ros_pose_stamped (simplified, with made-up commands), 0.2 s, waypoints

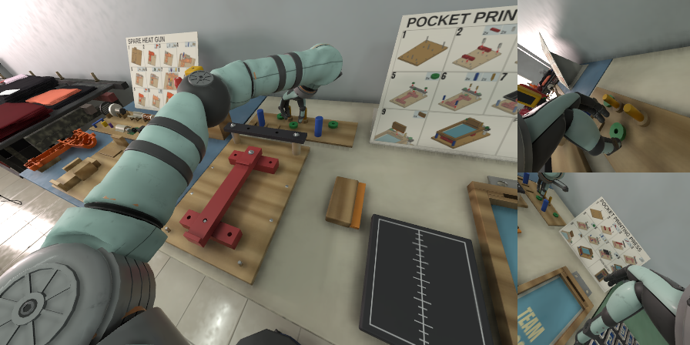R 540 -273 1085, 0 0 -100, 94 34 0, 81, tips 13 -10 103, 18 89 104, 3 90 105. L 694 329 897, 0 0 -100, -17 -99 0, 37, tips 13 -14 104, 20 -64 105, 6 -64 106. Base. Head 36 35. Camera 202 52 1252, 49 49 -72, 57 -81 -16
right_pose: {position: {x: 0.5398, y: -0.2727, z: 1.0846}, orientation: {x: 0.574, y: 0.819, z: 0.001, w: 0.001}}
right_gripper: {position: 0.0806}
right_thumb: {thumb_x: 0.0127, thumb_y: -0.0105, thumb_z: 0.1033}
right_index: {index_x: 0.0178, index_y: 0.0891, index_z: 0.1042}
right_middle: {middle_x: 0.0034, middle_y: 0.0897, middle_z: 0.1052}
left_pose: {position: {x: 0.6935, y: 0.3292, z: 0.8967}, orientation: {x: -0.997, y: 0.083, z: 0.000, w: 0.001}}
left_gripper: {position: 0.0371}
left_thumb: {thumb_x: 0.0126, thumb_y: -0.0145, thumb_z: 0.1043}
left_index: {index_x: 0.0198, index_y: -0.0644, index_z: 0.1050}
left_middle: {middle_x: 0.0055, middle_y: -0.0640, middle_z: 0.1056}
base: {forward: 0.0000, left: 0.0000, turn_left: 0.000}
head: {pan: 0.632, tilt: 0.604}

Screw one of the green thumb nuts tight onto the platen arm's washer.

right_thumb: {thumb_x: 0.0126, thumb_y: -0.0103, thumb_z: 0.1033}
right_index: {index_x: 0.0178, index_y: 0.0890, index_z: 0.1043}
right_middle: {middle_x: 0.0034, middle_y: 0.0896, middle_z: 0.1053}
left_pose: {position: {x: 0.6915, y: 0.3285, z: 0.8821}, orientation: {x: -0.997, y: 0.083, z: 0.001, w: 0.001}}
left_thumb: {thumb_x: 0.0126, thumb_y: -0.0149, thumb_z: 0.1043}
